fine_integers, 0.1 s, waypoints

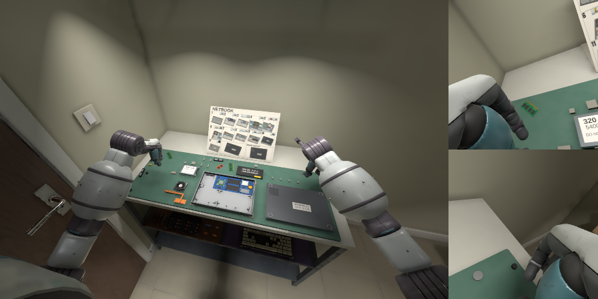R 746 -296 96, 5 6 -100, 48 -88 -3, 12, tips 24 35 133, 26 81 135, 8 54 93. L 630 470 141, 7 -4 -100, -93 -37 -5, 5, tips 21 -40 153, 24 -77 155, 9 -54 93. Base. Head 13 41. Camera 131 19 722, 74 17 -65, 22 -98 0
74587,-29584,9643,-29980,-7707,-952,1223,2393,3510,13293,2605,8110,13514,837,5435,9338,63008,47019,14143,-25917,17684,-1287,504,2116,-3990,15335,2351,-7650,15505,870,-5418,9303,0,0,0,2237,7140

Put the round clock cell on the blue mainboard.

78488,-28696,6643,-30824,-5687,-1131,1218,2460,3535,13223,2577,8110,13441,836,5435,9374,62874,52116,14143,-25979,16935,-867,545,2142,-4036,15319,2324,-7667,15507,846,-5425,9249,-2,70,7,2226,7143
